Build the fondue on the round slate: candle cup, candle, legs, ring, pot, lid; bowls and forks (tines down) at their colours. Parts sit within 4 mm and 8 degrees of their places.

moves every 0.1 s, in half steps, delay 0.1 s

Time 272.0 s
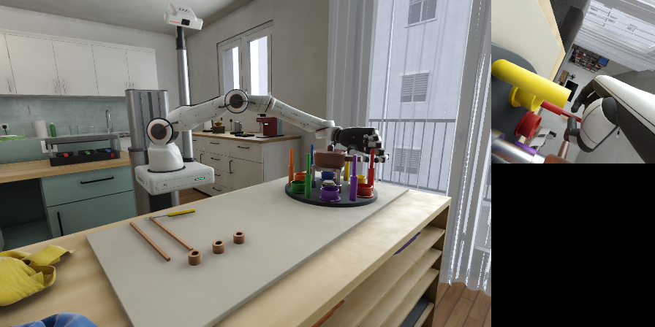C512 R613546467486527405599501486007t524545655i526584657m509563593r485560581l468559574e491491531

R499456528504498492500m500500509r500499504l501498507
R493436514511506483500m500501506r500498505l501499506
R482418499517512473500m500501503l501498504
R455412486524520467500m500501502r500499504l501500502
R425422476528524467500r500500503l501500501
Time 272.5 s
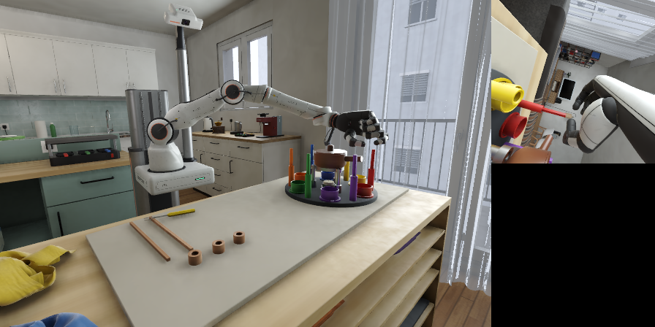C512 R611530471487538408597486481013t524542655i525591657m509562604r486556591l469555583e487481533

R404446469532530468500r500501502
R390476466534538468500r500501502
R384502464536544468500
R382516462536548466500
R382524462534554462500
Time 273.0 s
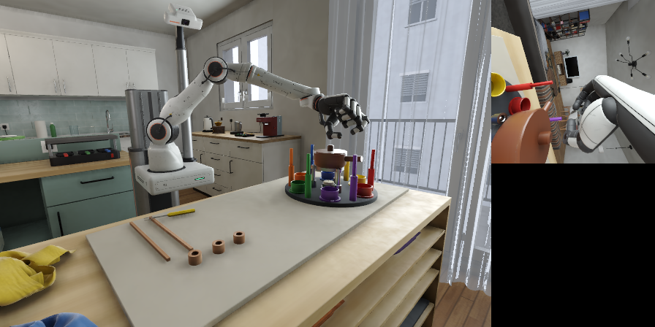C512 R584524464480569430578469446013t524542655i525591657m509562605r486557594l470555584e471459529

R382528462532560460500
R386528462530564460500
R386528462528566459500
R384528464524570461500
R382530464520574461500
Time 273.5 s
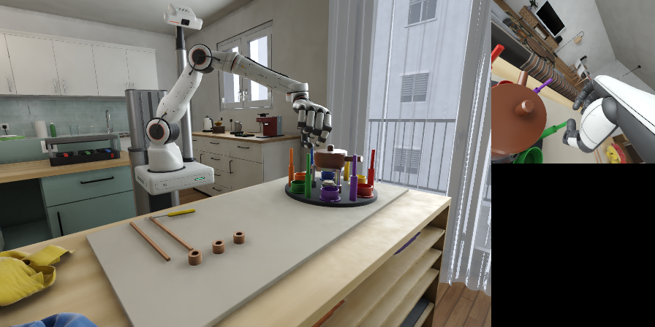C512 R553533455484592465522469408013t524542655i524591657m509562605r486557594l470555584e457448524

R386532466516578463500
R386532468512580465500
R389530470510578468500
R387530470505580472500
R391530472503582476500
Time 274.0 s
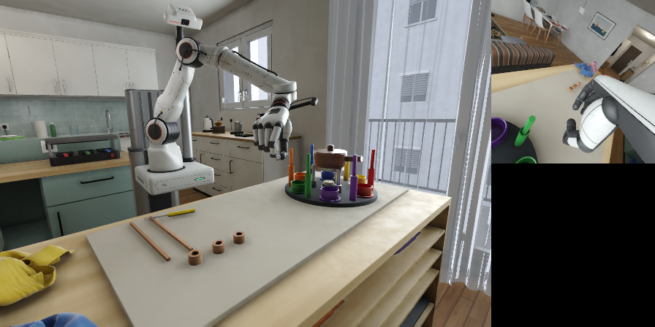C512 R525542448502598483447486416013t524542655i525591657m509562605r486557594l470555584e447443519

R391532474501584478500
R391534474499584482500
R393532474497584486500
R393534474495586490500
R393534474494586492500
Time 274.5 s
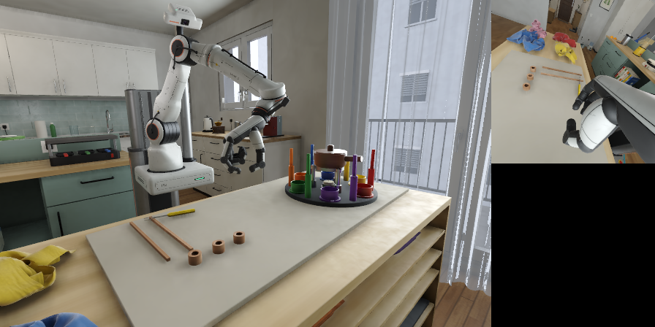C512 R497551441508597477403502477013t524542655i525591657m509562605r486557594l470555584e443442512

R391534472494586496500
R393534472494584500500
R395538470494582504500
R399538471496578506500
R405540473498568506500
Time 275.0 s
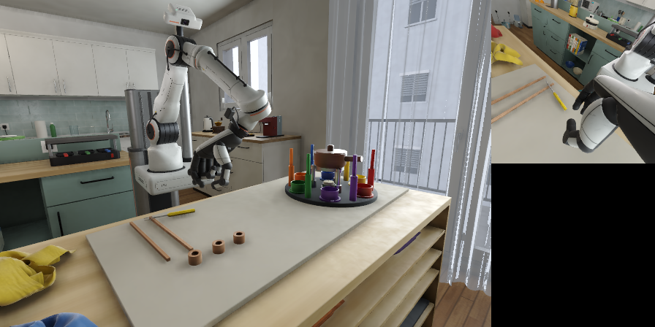C512 R468561433489595471415507553013t524542655i524591657m509562605r486557594l470555584e442445500

R419538478500556506500
R439536485500542508500
R457534488502530506500
R472528493502518504500
R484522495502510504500
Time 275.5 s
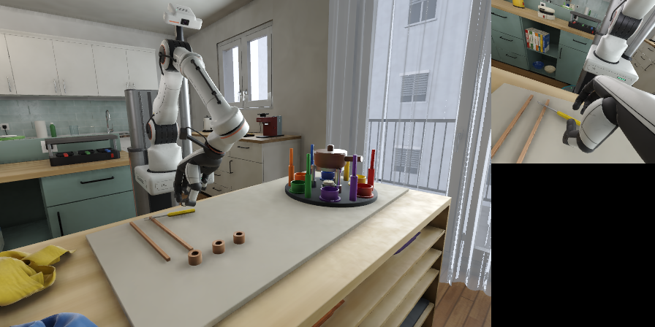C512 R449571428473594480446502584013t524542655i525591657m509562605r486557594l470555584e440452485

R494510500
hold
R498498502
hold
hold
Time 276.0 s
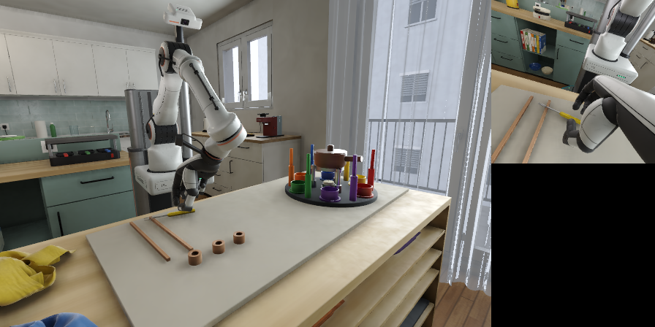C512 R448573428471594481448501585013t524542655i525591657m509562605r486557594l470555584e441455482

hold
hold
R500500502
hold
R500498500
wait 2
R498506502500502500500t500505500i500495500
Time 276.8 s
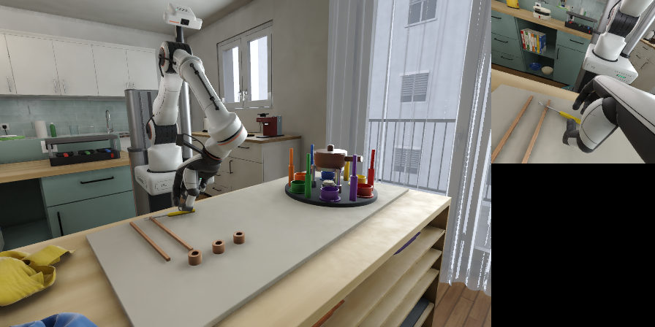C512 R448573428471594481448501585013t524542655i525591657m509562605r486557594l470555584e441455482

R498514502500506500500
R498516502i500495500
R498514502t500503500i500495500
R498510502500502498500i500495500
R498508502t500503500i500495500
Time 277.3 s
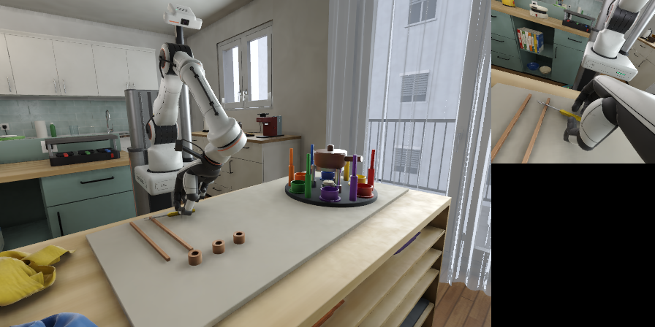C512 R448577428470594482450501587004t524548655i525584657m509562605r486557594l470555584e441456481

Rt501503500i501495500
R500500502t501504500i501495500
Rt500504500i501494500
Rt500504500i501495500
Rt500500499i500499499
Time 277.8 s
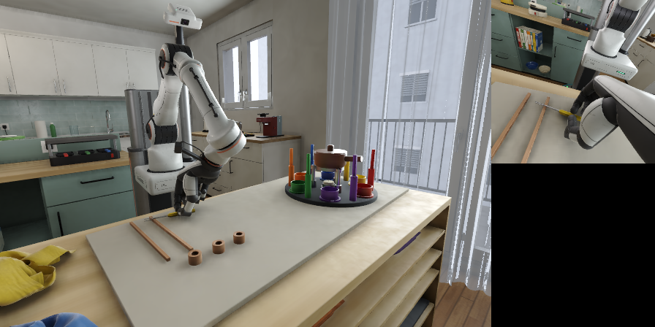C512 R448578428471594482451501587000t525552655i526577658m509562605r486557594l470555584e442457480

R498500500t500502497i500497497m499500499r500500499l500500499
Rt500505496i500495496m500499495r500500496l500500496
Rt501506497l501500496
Rm500500495r500500496l501501496
Ri501495498m500500495r500500496l501501496
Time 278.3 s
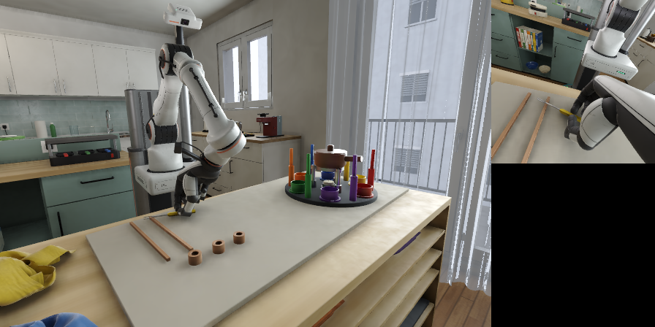C512 R448578428471594482451501587000t525552654i526577656m509561601r486557590l470556581e442457480

R498496502r500500496
R498480502498498498500m500500496r500501496l500501497
R498462502496494496500m500500496r500501496l500501497
R502446506494488494500
R509434511494478492500i501495497m500500496r499501496l500501497
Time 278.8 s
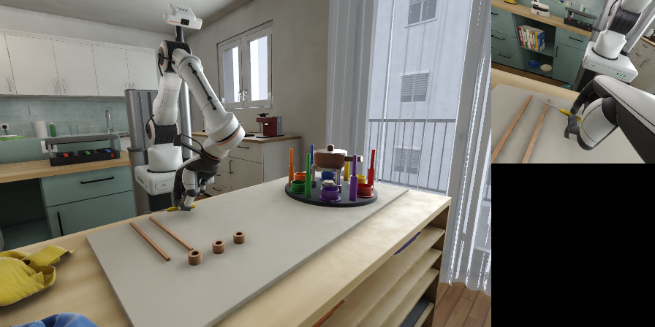C512 R448573428474594480448504585000t525552654i526576657m509562594r486558584l470557575e440454483

R527422519496462492500
R547418529498448492500m500501497r499502498l500501498
R568424538500434492500
R582432542502424494500m500502498r500502499l500501499
R588444545504420500500
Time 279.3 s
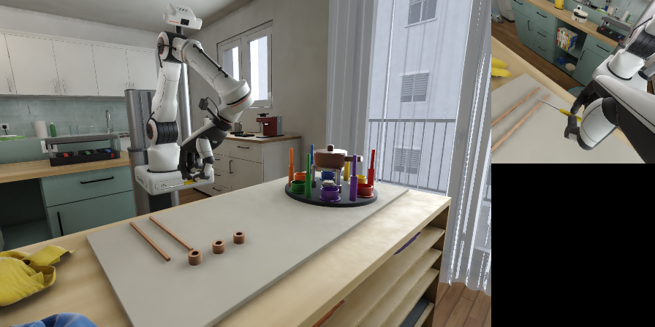C512 R462552435495595470416512552000t525552654i526576657m509563590r486559580l469559573e434441502

R590454543506418502500
R594460543508418506500
R594462543508418508500
R596464543505416512500
R592464541505418514500
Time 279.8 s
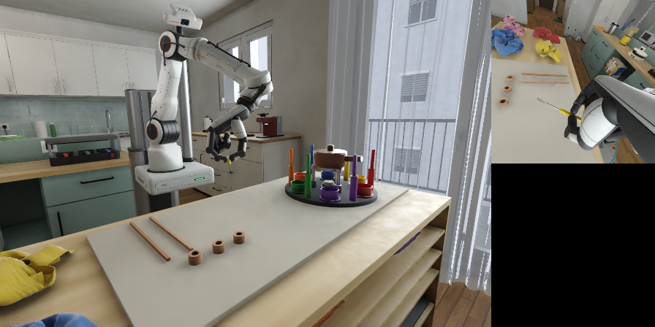C512 R488541447509597479403505478000t525552654i526576657m509564589r486560580l469560572e431436517

R594464541503418518500
R594464541501420520500
R598464543501420524500
R596464543499422526500
R598464545494422530500
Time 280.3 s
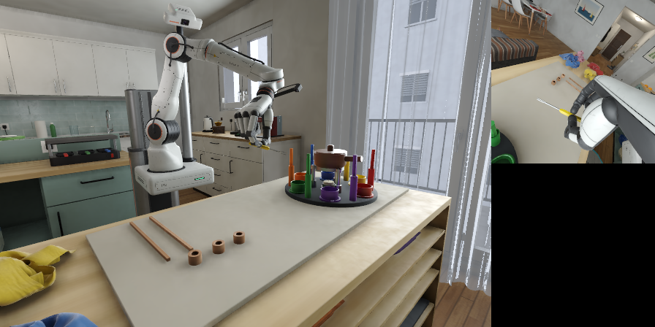C512 R514531458501599486446488417000t525552654i526576657m509564589r486560580l469560572e434436523

R602464547490422532500
R604464550488424533500
R602464549486428535500
R605464554482430537500
R601468553478434537500
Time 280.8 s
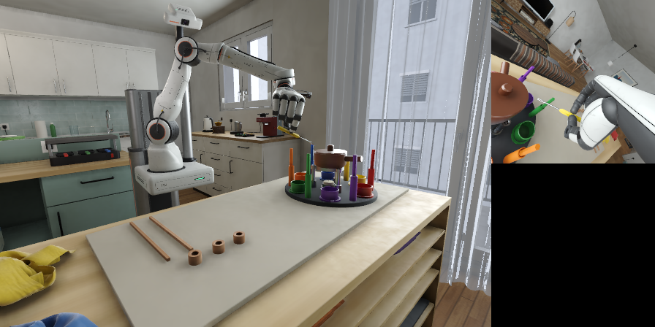C512 R541521471481593469519473406000t525552654i526576657m509564589r486560580l469560572e443439528

R603466556476436539500
R601466553474442537500
R601468553472446535500
R599470553470450532500
R599476551468456528500
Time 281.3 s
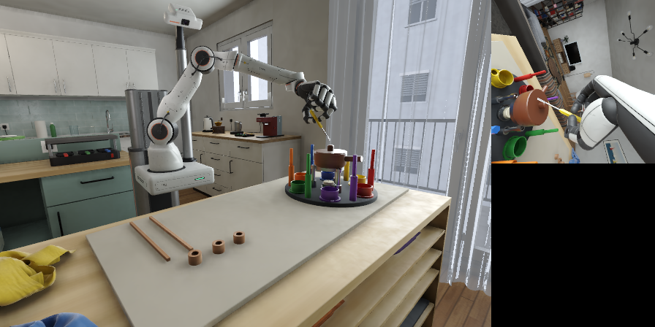C512 R570511484475572436574472439000t525552654i526576657m509564588r486560580l469560572e456447535

R600482549469460526500
R600502549471464526500
R596522547471470524500
R580552538473474527500
R555572527475480527500
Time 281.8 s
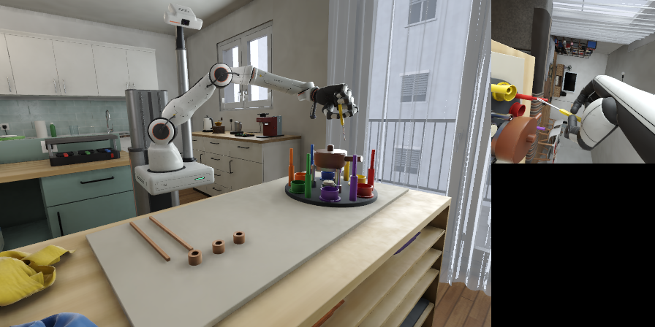C512 R597509497483544412595484474000t525552654i526576657m509564588r486560580l469560572e473462542

R529572512481486523500
R514562503487490519500
R502544496491494512500
R498534498496496506500
R498516500500498502500
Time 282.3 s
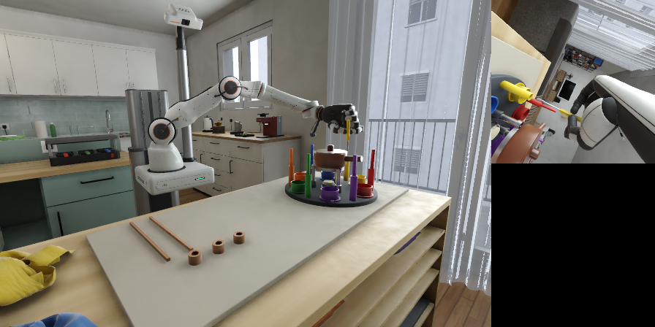C512 R604524500485527405599500484000t525552654i526576657m509564588r486560580l469560572e482476546

hold
hold
R496498498
hold
R496502498500500502500
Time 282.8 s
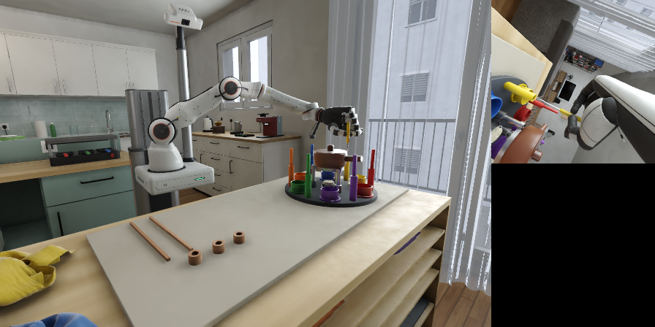C512 R604526500485528405599501485000t525552654i526576657m509564588r486560580l469560572e482476546

R498506496
R498510496
R498510498500500500500
R496508500
R496508500
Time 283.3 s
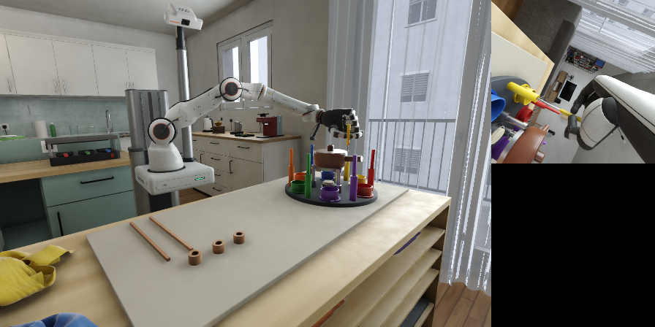C512 R604528499485527405599502485000t525552654i526576657m509564588r486560580l469560572e483477545

R496506500
R498502500
hold
hold
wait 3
R494496500
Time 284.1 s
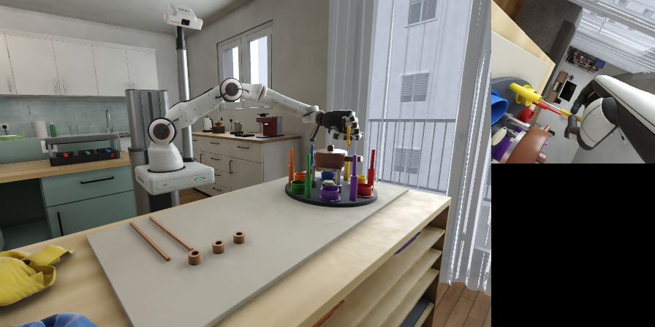C512 R604530499485527405599502485000t525552654i526576657m509564588r486560580l469560572e483478546

hold
hold
hold
R498518500
R498538500
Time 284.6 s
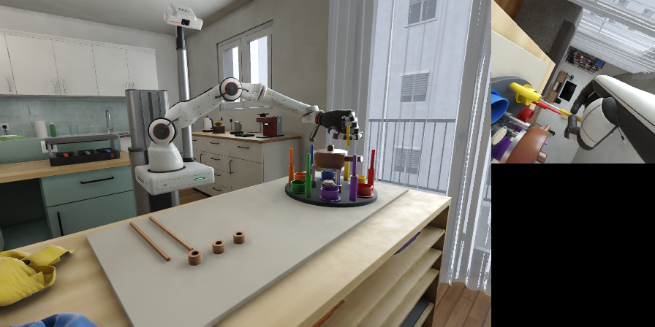C512 R604530499485527405599502485000t525552654i526576657m509564588r486560580l469560572e483477545

R498552500
R496550500
R496544500
R498534500
R498524500
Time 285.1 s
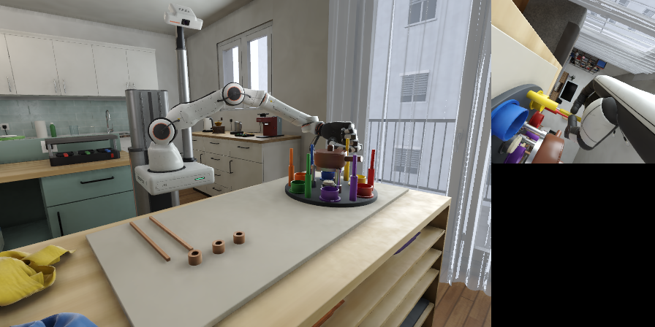C512 R604543499485527405599502485000t525552654i526576657m509564588r486560580l469560572e486482546

R496518500
R496514500
R498512500
R498508500
hold
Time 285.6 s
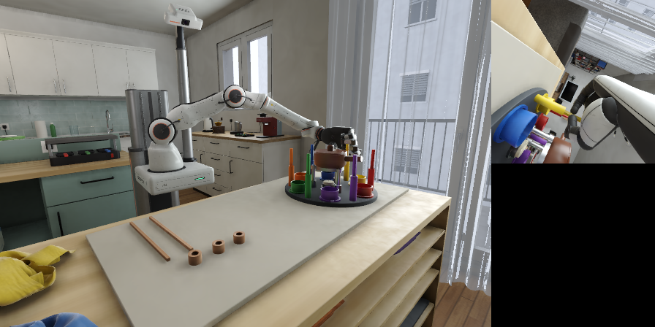C512 R604548499485527405599502485000t525552654i526576657m509564588r486560580l469560572e487485546

hold
hold
Rt500505498i500496498r500501499
Rt500502499i500499499r500501500
R498496500t500499500i500501500r500499500
Rt500498500r500499500
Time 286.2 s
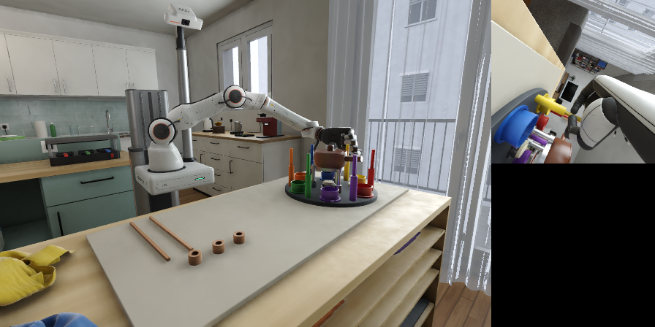C512 R604548499485527405599502485000t525552654i526577657m509564588r486561580l469560572e487485546

Rt500497500i500502500
R496496502t500497500i500503500
R497488514t500493500i499510500m500498507r500499506l501498505
R501480526t499488500i498514500m500497510l500498504
R502470532t499485501i498517500m500498511r500498510l501497508
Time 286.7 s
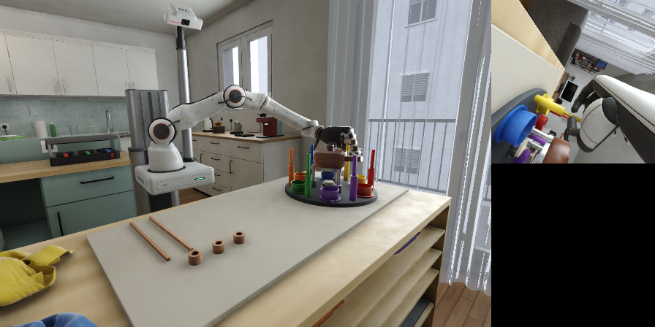C512 R604547501485527405599502485006t525546654i526584657m509563592r486559583l469558575e487485547

R501464528t497486506i497515502m499500509l500499505
R501448516t499492503m499501506r500499507l500500504
R500434506t499497500m500501504r500500503l501500502
R500418504m500500502r500500502l501500502
R502416506t500500499i500501500l501500502
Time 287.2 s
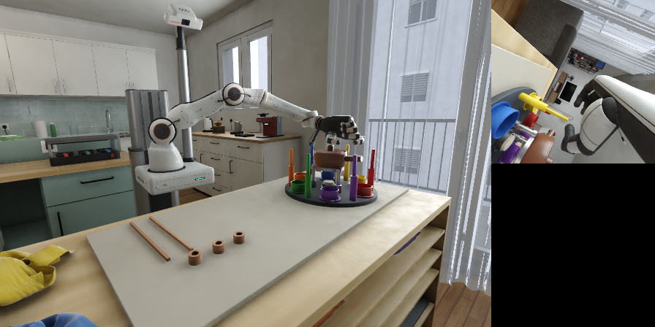C512 R605533506485527405599502485030t523530657i523602659m509562604r486557593l469556582e485482549

R508428508r500500501l500500502
R511448511l500499502
R511468511
R509478511
R504486506
